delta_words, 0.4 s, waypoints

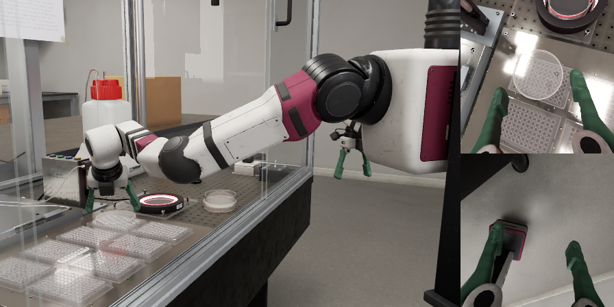R 398 318 1341, 0 100 0, 94 0 35, 100. L -291 329 1026, -7 85 53, 99 0 13, 100. Camera 391, 0 19 98, 100 -1 0

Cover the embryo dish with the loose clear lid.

R right 0 L left 1 down 25 away 13
